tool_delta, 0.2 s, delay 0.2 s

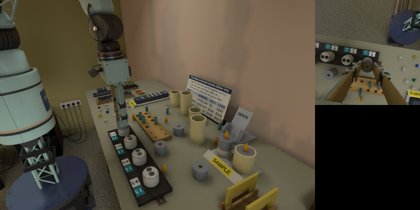R -167 341 629, 0 100 0, -46 0 89, 45. Base. Camera 430, -2 42 91, 100 6 0

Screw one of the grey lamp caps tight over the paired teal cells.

R501500502500500575497 B500500500
